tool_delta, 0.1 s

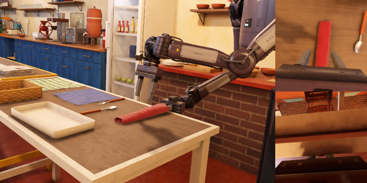R 117 344 1166, -71 0 -70, 70 0 -71, 18. L 39 260 1076, -18 97 -17, -70 0 71, 61. Base. Camera 362, 1 22 97, 100 -5 0

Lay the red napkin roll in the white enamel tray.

R500500500500500500492 L479503510500497500506 B500500500
